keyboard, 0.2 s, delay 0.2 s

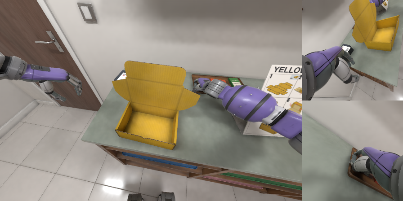R 298 461 475, 5 96 28, 19 -29 94, 0, tips 32 78 94, 28 109 122, 5 41 64, -10 37 58. L -320 293 273, 0 100 0, -76 0 -64, 39, tips 15 -20 124, 21 -74 125, 4 -74 125, -13 -75 122. Base. Head 0 50. Camera 1316, 0 77 64, 100 0 0

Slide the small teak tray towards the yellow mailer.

R> a20 f1 w6 q8 index 0 1 0
